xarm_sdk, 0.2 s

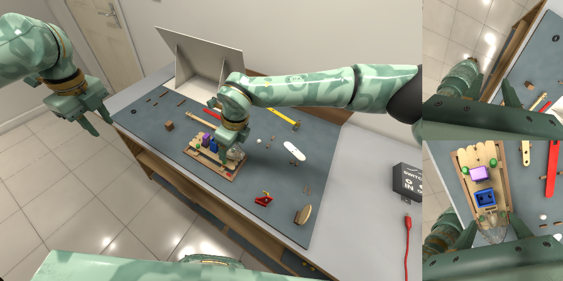R 446 -24 92, 1 0 -100, 86 -50 0, 70. L 424 339 187, 0 1 -100, 95 -30 0, 41. Base. Camera 143 7 514, 62 6 -78, 9 -100 0
right.set_servo_cartesian([445.9, -24.2, 91.6, 179.8, -0.4, 59.8])
right.set_gripper_position(539)
left.set_servo_cartesian([424.3, 339.0, 186.9, -179.9, -0.5, 72.4])
left.set_gripper_position(313)
base.move(0.0, 0.0, 0.0)

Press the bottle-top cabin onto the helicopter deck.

right.set_servo_cartesian([445.4, -24.1, 91.3, 179.7, -0.2, 59.8])
right.set_gripper_position(537)
left.set_servo_cartesian([424.4, 339.0, 186.7, -179.8, -0.4, 72.4])
